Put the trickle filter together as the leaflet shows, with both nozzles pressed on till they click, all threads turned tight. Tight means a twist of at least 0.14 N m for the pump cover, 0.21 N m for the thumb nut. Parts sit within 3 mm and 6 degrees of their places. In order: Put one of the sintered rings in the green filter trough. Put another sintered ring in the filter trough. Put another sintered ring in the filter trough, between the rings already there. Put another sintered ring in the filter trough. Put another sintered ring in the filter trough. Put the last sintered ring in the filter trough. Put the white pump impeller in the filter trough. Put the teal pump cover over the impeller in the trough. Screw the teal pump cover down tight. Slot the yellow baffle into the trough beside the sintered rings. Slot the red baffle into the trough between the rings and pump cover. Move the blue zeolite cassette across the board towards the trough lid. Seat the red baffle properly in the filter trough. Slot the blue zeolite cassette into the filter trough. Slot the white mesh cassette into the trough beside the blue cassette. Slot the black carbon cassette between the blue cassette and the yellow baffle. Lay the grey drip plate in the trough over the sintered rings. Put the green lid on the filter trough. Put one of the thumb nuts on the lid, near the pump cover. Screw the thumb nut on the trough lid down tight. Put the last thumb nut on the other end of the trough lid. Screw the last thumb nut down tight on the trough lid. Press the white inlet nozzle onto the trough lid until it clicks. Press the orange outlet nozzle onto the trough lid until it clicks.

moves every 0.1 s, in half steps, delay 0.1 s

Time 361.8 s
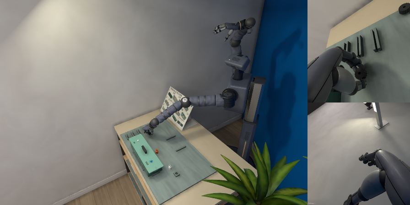C532 R623599628438573529422440484096t515488623i521606624m504606625r487607622l472604602e675628681 L463793579500600500573500431023t515471624i524433626m506434625r490460564l479460558e548716581

L508428435500478500500t501486496r500500497
L511448414500470500500i499508498r500500497l500500498e498450496
L512468400500464500500r500500497l500500498e495462485
L513482396500462500500l500500498e495478481
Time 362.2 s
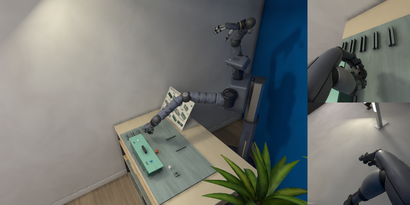C532 R623599628438573529422440484096t515488623i521606624m504606625r487607622l472604602e675628681 L465778561500600500586500449023t515471624i524433625m506434625r490460560l479461554e548702583

L513488396500460500500r500499497l500499498e494488478
L513488396498460499500l500499498e493490473
L513488396498460499500e494492471
L514490394500458500500e493494465
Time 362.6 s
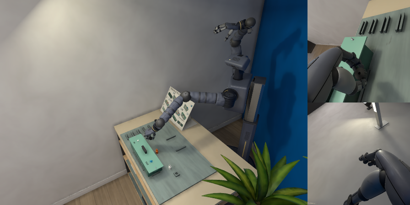C532 R623599628438573529422440484096t515488623i521606624m504606625r487607622l472604602e675628681 L468776541500600500596500472023t515471624i524433625m506434625r490459557l479460552e547700579

L511488395500458500500r500499499l500499499e495494465
L514490394498458499500
L513490396498460499500
L513490396500460500500r499498499
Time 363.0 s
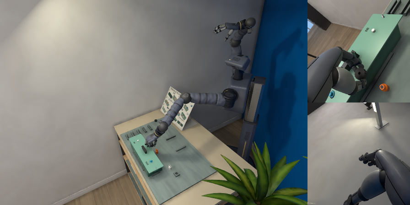C532 R623599628438573529422440484096t515488623i521606624m504606625r487607622l472604602e675628681 L471774516501600500600499507023t515471624i524433625m506434625r490458556l478459551e546700569

L513488396500460500500
L513488396500460500500e499508451
L514490394497460501500e499508446
L513490396497460501500
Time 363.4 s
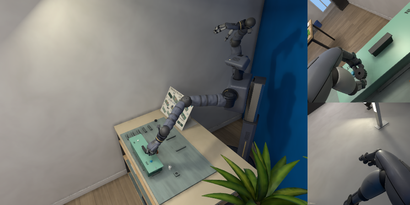C532 R623599628438573529422440484096t515488623i521606624m504606625r487607622l472604602e675628681 L473772496501600501595499532023t515471624i524433625m506434625r490457556l478459551e545702562

L511490402500464500500
L512490409500468500500
L510492429500474500500
L505496452499482502500
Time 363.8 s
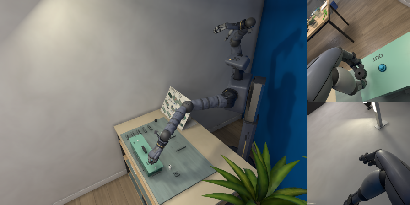C532 R623599628438573529422440484096t515488623i521606624m504606625r487607622l472604602e675628681 L476770476501600500583499555023t515471624i524433625m506434625r490457556l478459551e546706549

L503496476499490502500
L501498494
hold
hold
